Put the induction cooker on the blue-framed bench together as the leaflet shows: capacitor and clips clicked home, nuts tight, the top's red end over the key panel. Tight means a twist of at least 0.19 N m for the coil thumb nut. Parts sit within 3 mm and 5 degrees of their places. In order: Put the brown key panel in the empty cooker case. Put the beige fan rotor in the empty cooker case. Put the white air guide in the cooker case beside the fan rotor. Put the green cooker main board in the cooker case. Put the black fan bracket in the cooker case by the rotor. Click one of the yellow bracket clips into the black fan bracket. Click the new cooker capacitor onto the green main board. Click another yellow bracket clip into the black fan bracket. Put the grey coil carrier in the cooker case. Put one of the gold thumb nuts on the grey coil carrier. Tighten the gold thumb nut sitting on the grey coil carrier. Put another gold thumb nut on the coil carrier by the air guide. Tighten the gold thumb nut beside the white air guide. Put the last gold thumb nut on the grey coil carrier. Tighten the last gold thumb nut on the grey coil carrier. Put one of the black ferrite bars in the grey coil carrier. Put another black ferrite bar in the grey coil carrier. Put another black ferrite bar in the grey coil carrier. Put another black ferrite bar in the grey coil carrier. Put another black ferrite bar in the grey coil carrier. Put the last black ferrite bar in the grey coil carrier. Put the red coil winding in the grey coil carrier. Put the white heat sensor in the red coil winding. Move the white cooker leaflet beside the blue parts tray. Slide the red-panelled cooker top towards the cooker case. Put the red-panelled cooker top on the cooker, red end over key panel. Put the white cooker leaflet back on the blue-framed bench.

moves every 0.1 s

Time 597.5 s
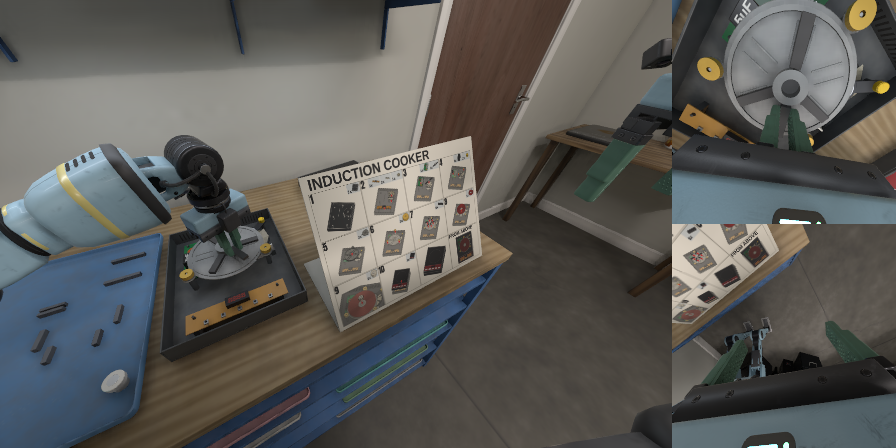C541 R595540309500600501599500512110e627492239 L443594335502600501555499583013e394548276

L499506500
L499506500500500501500
L500506500
L500505500
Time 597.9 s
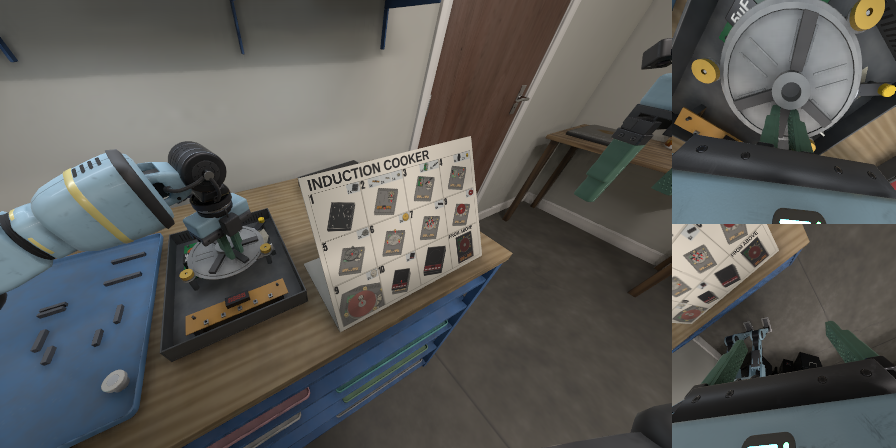C541 R595540309500600501599500512110e626492239 L443597335501600501555499583013e394550276

hold
L500501500
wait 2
L500501500500500500510
hold
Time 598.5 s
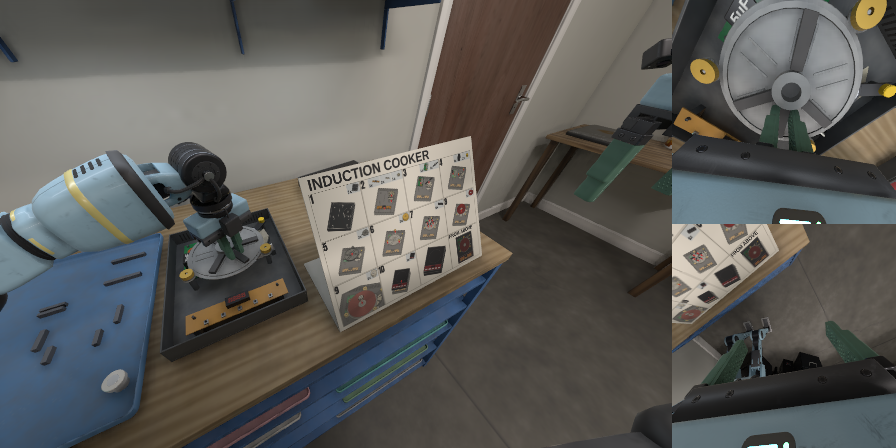C541 R595540309500600501599500512110e627492239 L443597335501600501555499583021e394550276

hold
hold
L499495499
L497482497
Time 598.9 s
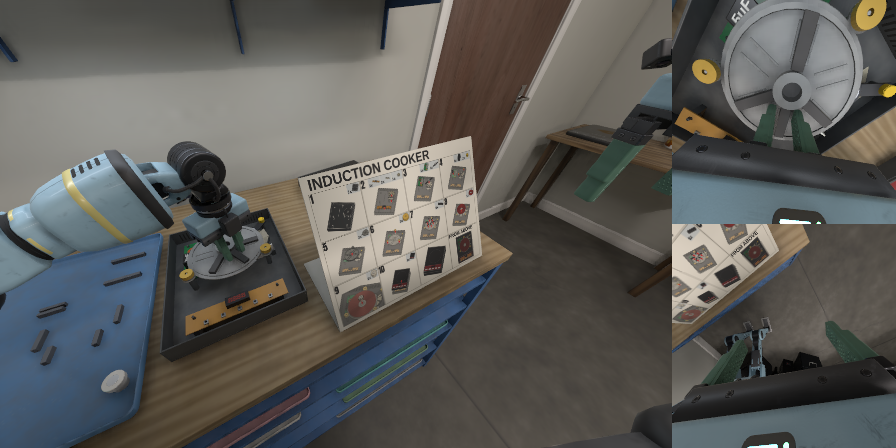C541 R595540309500600501599500512110e627492239 L443596335501600500555499583023e394550276

L491475490500502500500
L479483477500505500500e475490482
L469493467500507500500
L464499463500507500500
